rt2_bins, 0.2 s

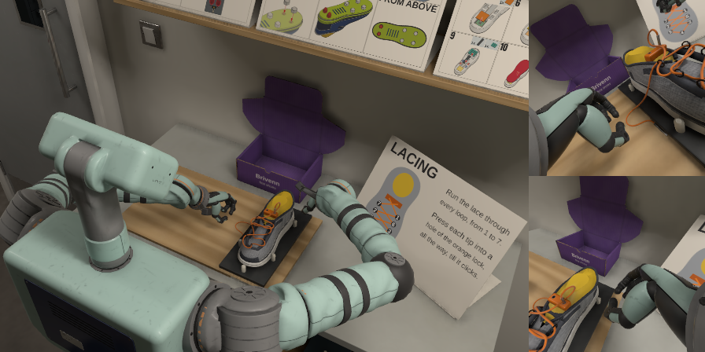R 582 -85 151, -9 54 -84, 99 2 -10, 3, tips 15 28 91, 15 51 92, 5 36 62. L 521 126 61, 7 -32 -95, -99 9 -11, 3, tips 14 -28 91, 15 -52 91, 5 -36 62. Base. Camera -366 -492 1150, 66 37 -65, 49 -87 0

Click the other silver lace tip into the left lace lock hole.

0 128 128 128 128 128 128 245 128 128 128 128 128 128 128 128 128 128 133 118 123 144 143 244 128 128 128 128 128 128 128 128 128 128 128 128
